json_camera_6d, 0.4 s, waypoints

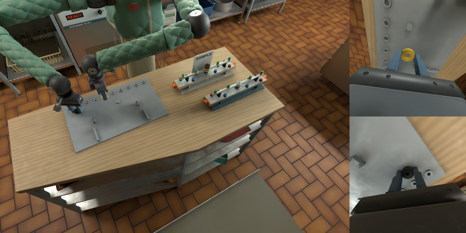R -537 -32 1086, -4 54 84, -100 -5 -2, 30. L -373 -113 1043, -5 55 84, 47 75 -47, 34. Base. Camera 938, 5 -55 -84
{"right": {"position": [-0.537, -0.032, 1.086], "rotation": [-0.030, 0.837, -0.546, -0.999, -0.049, -0.021], "gripper": 0.030}, "left": {"position": [-0.373, -0.113, 1.043], "rotation": [0.881, -0.371, 0.293, 0.471, 0.750, -0.465], "gripper": 0.034}, "base": [0.000, 0.000, 0.000]}

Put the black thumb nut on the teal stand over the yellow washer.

{"right": {"position": [-0.537, -0.040, 1.075], "rotation": [-0.029, 0.837, -0.546, -0.999, -0.049, -0.021], "gripper": 0.000}, "left": {"position": [-0.360, -0.114, 1.045], "rotation": [0.881, -0.371, 0.294, 0.471, 0.750, -0.465], "gripper": 0.000}, "base": [0.000, 0.000, 0.000]}
